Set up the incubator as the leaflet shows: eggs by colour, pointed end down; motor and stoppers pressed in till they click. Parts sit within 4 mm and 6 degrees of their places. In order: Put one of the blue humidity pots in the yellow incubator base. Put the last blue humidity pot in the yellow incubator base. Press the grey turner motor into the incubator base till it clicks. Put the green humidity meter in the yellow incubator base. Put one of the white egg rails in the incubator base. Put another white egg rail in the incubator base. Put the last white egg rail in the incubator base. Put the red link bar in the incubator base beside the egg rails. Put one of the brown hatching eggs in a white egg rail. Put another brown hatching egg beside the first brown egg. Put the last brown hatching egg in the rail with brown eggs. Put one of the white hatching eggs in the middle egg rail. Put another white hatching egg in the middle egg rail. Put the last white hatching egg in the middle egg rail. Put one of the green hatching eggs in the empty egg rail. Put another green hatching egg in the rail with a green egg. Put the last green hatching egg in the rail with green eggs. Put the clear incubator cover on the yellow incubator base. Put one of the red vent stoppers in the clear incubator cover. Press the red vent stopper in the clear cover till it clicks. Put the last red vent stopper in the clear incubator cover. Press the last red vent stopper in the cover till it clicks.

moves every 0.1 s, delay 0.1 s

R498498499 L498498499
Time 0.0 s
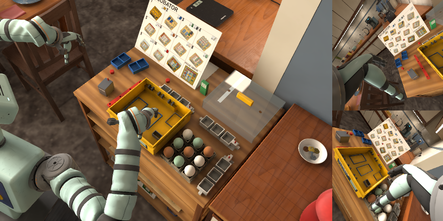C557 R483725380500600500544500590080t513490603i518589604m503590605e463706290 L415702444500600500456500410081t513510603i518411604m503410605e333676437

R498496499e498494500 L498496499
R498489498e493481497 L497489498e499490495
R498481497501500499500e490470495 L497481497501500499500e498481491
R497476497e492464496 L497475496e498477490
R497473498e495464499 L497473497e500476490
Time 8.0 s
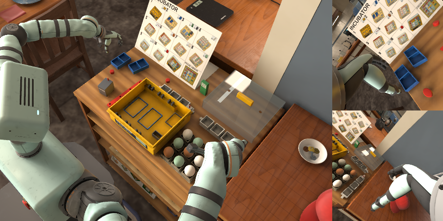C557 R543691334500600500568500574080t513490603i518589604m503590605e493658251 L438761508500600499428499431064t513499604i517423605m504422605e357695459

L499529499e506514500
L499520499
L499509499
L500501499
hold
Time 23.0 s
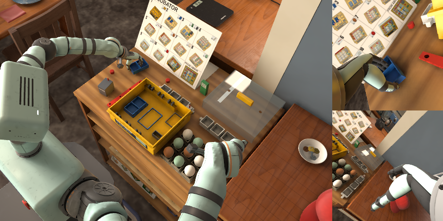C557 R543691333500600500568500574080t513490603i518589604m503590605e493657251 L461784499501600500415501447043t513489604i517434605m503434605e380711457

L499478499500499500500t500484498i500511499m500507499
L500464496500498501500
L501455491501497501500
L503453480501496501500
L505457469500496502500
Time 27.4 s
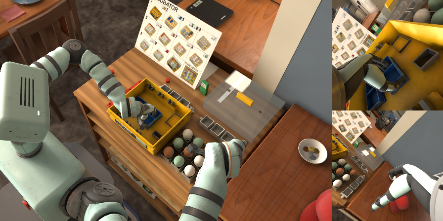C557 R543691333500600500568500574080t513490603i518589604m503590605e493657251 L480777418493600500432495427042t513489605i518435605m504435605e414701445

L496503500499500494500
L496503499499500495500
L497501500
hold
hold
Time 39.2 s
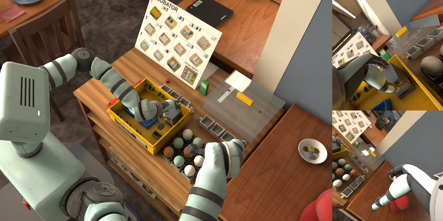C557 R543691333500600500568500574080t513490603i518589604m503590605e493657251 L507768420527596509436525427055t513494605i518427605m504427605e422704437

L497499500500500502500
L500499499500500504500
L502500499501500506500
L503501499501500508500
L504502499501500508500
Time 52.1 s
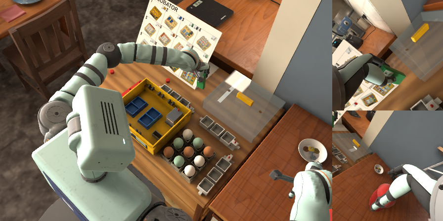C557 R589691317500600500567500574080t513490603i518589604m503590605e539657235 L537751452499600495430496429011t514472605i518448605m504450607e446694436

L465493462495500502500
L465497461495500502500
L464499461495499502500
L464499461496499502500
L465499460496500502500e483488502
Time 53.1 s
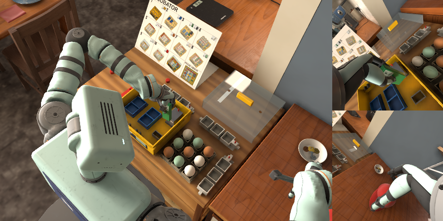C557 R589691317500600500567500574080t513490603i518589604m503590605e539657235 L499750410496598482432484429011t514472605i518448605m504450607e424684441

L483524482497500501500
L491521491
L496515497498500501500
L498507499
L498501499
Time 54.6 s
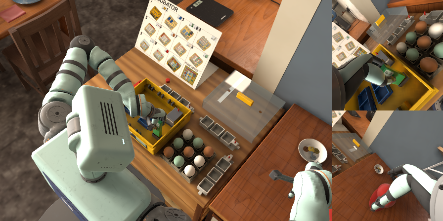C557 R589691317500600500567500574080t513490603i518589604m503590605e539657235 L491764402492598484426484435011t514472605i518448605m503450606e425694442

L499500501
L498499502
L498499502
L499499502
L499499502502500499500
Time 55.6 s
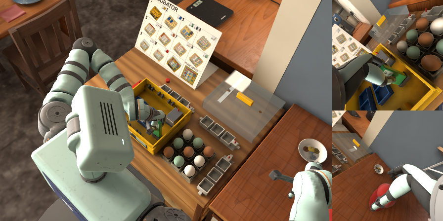C557 R589691317500600500567500574080t513490603i518589604m503590605e539657235 L491766402495600492425491434011t514472605i518449605m503450606e427696442

L498506493510500498500
L498507495508500498500
L498507497504500498500
L498506498502500499500
L498503499
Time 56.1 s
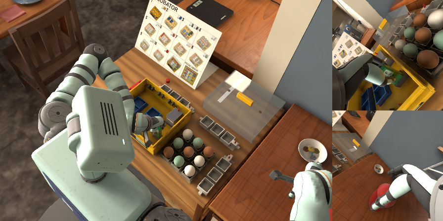C557 R589691317500600500567500574080t513490603i518589604m503590605e539657235 L491770399498600507425503434011t514472605i518449605m503450606e435702440

hold
L499499500
hold
hold
hold
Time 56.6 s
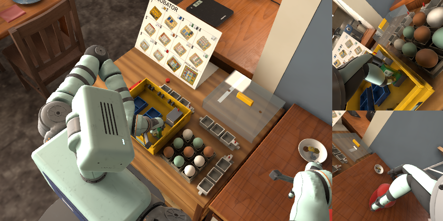C557 R589691317500600500567500574080t513490603i518589604m503590605e539657235 L491771399498600508425504434011t514472605i518449605m503450606e435703439

hold
L499500500
hold
hold
Lt500487496i499508498m500506498
Lt500496499i500503499m500502499
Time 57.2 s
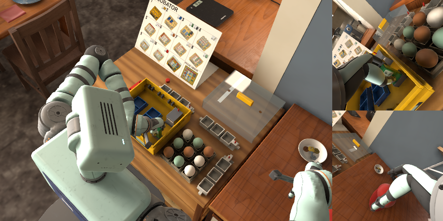C557 R589691317500600500567500574080t513490603i518589604m503590605e539657235 L491771399498600508425504434011t514472605i518448605m503450606e435703439

Lt500501500i500499500m500499500
Lt500501500i500499500
Lt500502500i500498500m500498500
Lt500502500i500498500m500498500
Lt500506500i500494500m500493500
Li500493500m500493499
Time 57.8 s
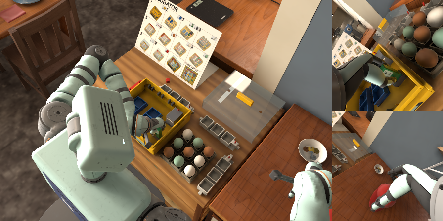C557 R589691317500600500567500574080t513490603i518589604m503590605e539657235 L491771399498600508425504434017t514476605i518445605m503447606e435703439

Lt499504499i500496500
Li500499500
L499497500t499501500
L499489500
L499479499t500502500i500498500m500498500e501482501
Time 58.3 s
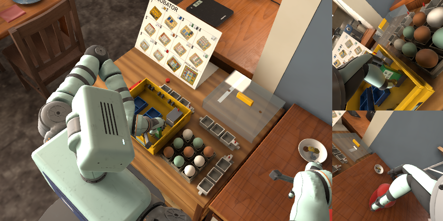C557 R589691317500600500567500574080t513490603i518589604m503590605e539657235 L491770399498600508425504434028t513481604i518441605m503441605e435703439

L503468496e507472499
L509460493t500502500i500498500m500498500
L515459497500502500500t500505500i500496500m500496500
L519464506499505500500t500503500i500497500m500497500
L516478522498516501500t500507500i500493500m500493500
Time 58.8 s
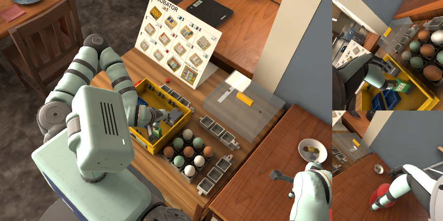C557 R589691317500600500567500574080t513490603i518589604m503590605e539657235 L498750399499600507423503436036t513485604i518436605m503436605e437686439

L511491538498528500500t500502500i500498500m500498500
L508499546498533499500t500507500i500494500m500494500
L508502548498534499500t500502500i500498500m500498500
L511503546499534500500t500507500i500493500m500493500
L514504544499534500500t500502500i500498500m500498500
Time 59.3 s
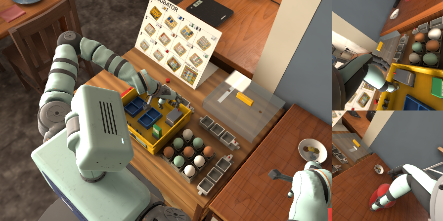C557 R588691317500600500567500574080t513490603i518589604m503590605e539657235 L503749419500600504401500484047t513490605i518431605m503431605e415689442

L519504544498534500500t500507500i500494500m500494500
L522504543499533499500t500502500i500498500m500498500
L520506541499533499500t500507500i500493500m500493500
L515511539499533500500t500502500i500498500m500498500
L501521532499525500500t500507500i500493500m500493500
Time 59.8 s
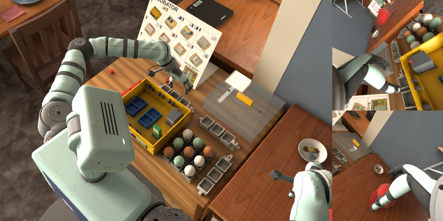C557 R589691317500600500567500574080t513490603i518589604m503590605e539657235 L515753443500600501411500546061t513497605i518423606m503424605e422697442

L486530523500516500500t500503500i500497500m500497500
L480533514501511500500t500508500i500493500m500492500
L482531508501508500500t500509499i500492499m500491500
L489523504
L495516501
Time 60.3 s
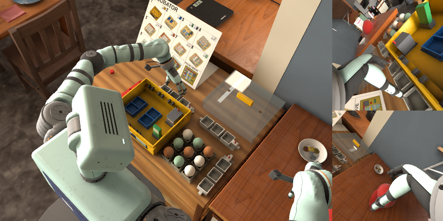C557 R589691317500600500567500574080t513490603i518589604m503590605e539657235 L509769453501600499427501568081t512507604i518413605m503413605e429710440

L499508499
hold
hold
hold
hold
hold
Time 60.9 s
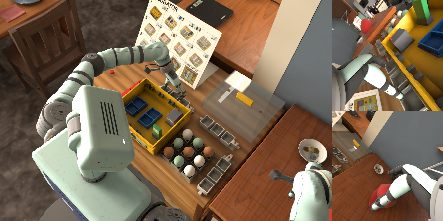C557 R589691317500600500567500574080t513490603i518589604m503590605e539657235 L509772453500600500426500568081t512510603i518411604m503411605e430713439

L499506499
L499513499
L500517500
L500518499e508508496
L499514499
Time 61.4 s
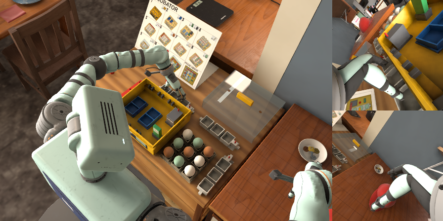C557 R589691317500600500567500574080t513490603i518589604m503590605e539657235 L509779453500600499426501568081t512510603i518411604m503411605e431716438

L499509499t500494501i499503501m500502500
Lt500492501i499508501m500508500
Lt500492501i500512501m500512500
Lt500495500i500509500m500510500
L499499500t500495501i500499500m500498500
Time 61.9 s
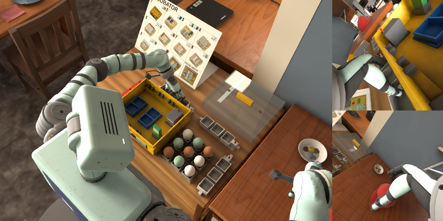C557 R589691317500600500567500574080t513490603i518589604m503590605e539657235 L509783452500600500426500568072t512504604i518420606m503419605e432718437

Lt501485502i500501501m500498500
Lt501478502i500507502m500501500
Li499512502m500506500
L499497499t500482500i499515502m500509500
L499490499
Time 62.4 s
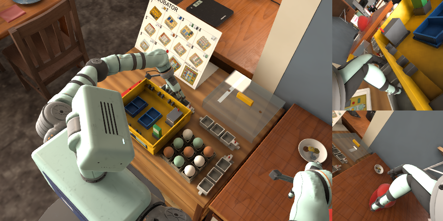C557 R589691317500600500567500574080t513490603i518589604m503590605e539657235 L509783452500600500426500568071t513500605i518417606m503417605e433718437

L499480500m501508500
L498467500500501500500t501481500m501507500
L498458499500500500500
L499455499500497500500
L499454499501494499500e488473506
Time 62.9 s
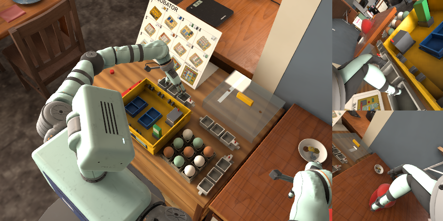C557 R589691317500600500567500574080t513490603i518589604m503590605e539657235 L509765453500600500425500566070t513501605i518418606m504418605e428709440

L498455499503484498500e478469507
L496458498504473498500e470467505
L487463495505469498500e464465502
L477468491505469498500e461464498
L468480487505470499500e461467494
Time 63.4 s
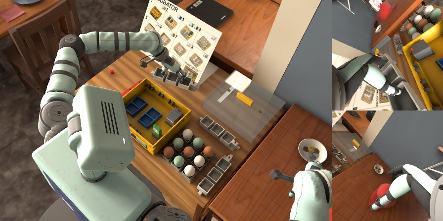C557 R589691317500600500567500574080t513490603i518589604m503590605e539657235 L505746452501600509405498531070t513501605i518418606m504418605e415693442

L463490485505470499500
L461497484505469500500
L462499484505469501500
L463499485505469502500
L463499486505469503500
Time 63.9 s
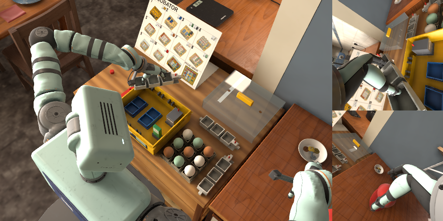C557 R589691317500600500567500574080t513490603i518589604m503590605e539658235 L485742444494598518404499472070t513501605i518418606m504418605e395680438

L462501487505469504500
L464504487504470504500
L470513489503477504500
L478522492502486504500
L487529496501493503500
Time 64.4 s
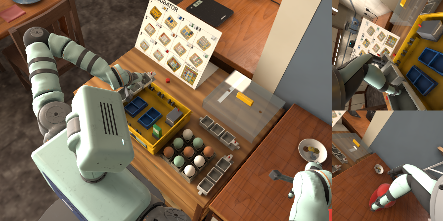C557 R589691317500600500567500574080t513490603i518589604m503590605e539658235 L466747437479596518429498429070t513501605i518418606m504418605e391679437

L494530498
L497523499
L498515499
L499507499
hold
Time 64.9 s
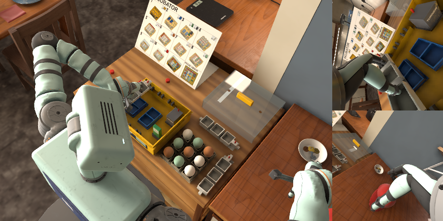C557 R589691317500600500567500574080t513490603i518589604m503590605e539658235 L463760437477596518432497426070t513501605i518418606m504418605e394686439

hold
hold
hold
L500503499501500499500
L500507497
L500509498
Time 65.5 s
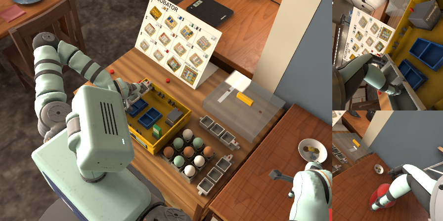C557 R589691317500600500567500574080t513490603i518589604m503590605e539658235 L464761436477596519432498426070t513501605i518418606m504418605e395687439

L499509499
L499506499
L499503499
L500501500
L501500501
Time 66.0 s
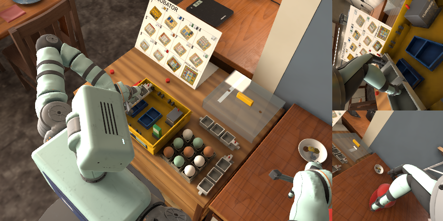C557 R589691317500600500567500574080t513490603i518589604m503590605e539658235 L464765436477596519432498426070t513501605i518418606m504418605e396690440

L500500501501500499500e503500500
L500501501e502498501
L499501500501500499500
L499501499502500499500
L499500498i500512501m499506500
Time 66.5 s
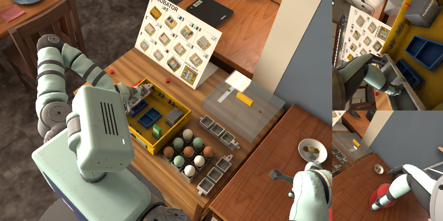C557 R589691317500600500567500574080t513490603i518589604m503590605e539658235 L464766437479596521432501426070t513501605i518418606m504418605e397691440

L500499498
L501499497
L500499498499500499500
L498499500494500494500
L495500502489500488500
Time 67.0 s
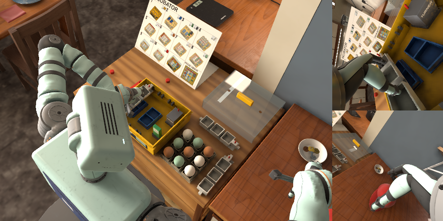C557 R589691317500600500567500574080t513490603i518589604m503590605e539658235 L465767436481596519432501426070t513501605i518419606m503418605e398691440

L493501503488500485500
L493503504488500486500
L496505503492500492500
L498505501
L500503500
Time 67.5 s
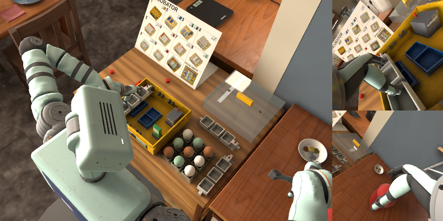C557 R589691317500600500567500574080t513490603i518589604m503590605e539658235 L463769437500600501432501426070t513501605i518418606m503418605e384689435

L500501500
L499500499
hold
hold
hold
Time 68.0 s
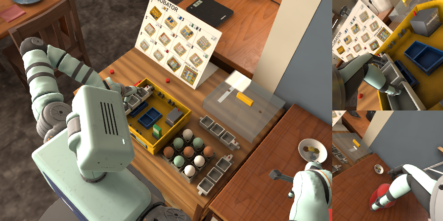C557 R589691317500600500567500574080t513490603i518589604m503590605e539658235 L463770437500600501433501426070t513501605i518418606m503418605e384690436

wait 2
Lt501486501i500509502m500505501
Lt500495500i500503500m500502500
Lt500501500i500499500m500499500
Lt500501500i500499500m500499500
Lt500501500i500498500m500498500
Lt500502500i500498500m500497500
Lt500506499i500496499m500495500
hold
